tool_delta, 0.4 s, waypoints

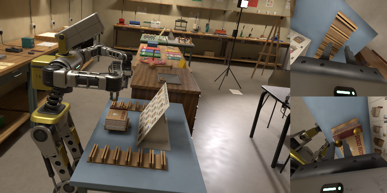R -139 574 1463, -1 100 0, 98 1 -21, 24. L -91 569 1729, 0 100 0, -33 0 94, 40. Base. Camera 742, 3 35 94, 100 -10 0

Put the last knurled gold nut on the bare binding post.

R499500506500500500476 L500500501500500500500 B500500500
